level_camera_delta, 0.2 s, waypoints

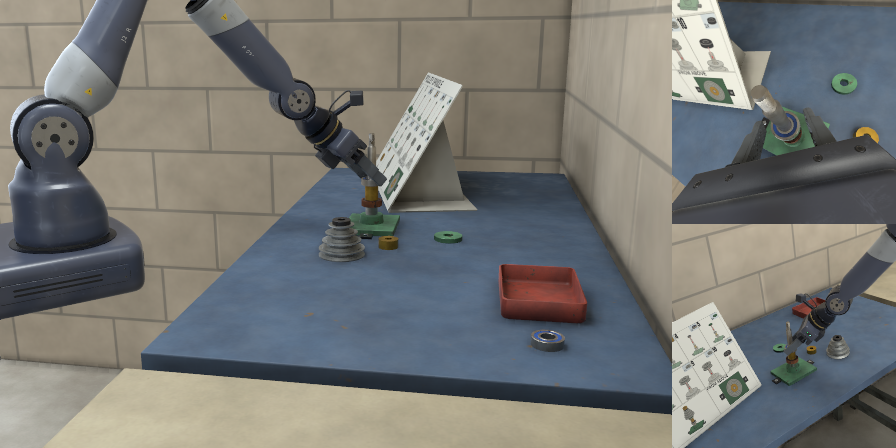R 64 278 1350, 65 70 31, 44 -1 -90, 56. Base. Camera 382, 0 27 96, 100 1 0

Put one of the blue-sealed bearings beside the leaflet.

R500500500500500500457 B500500500
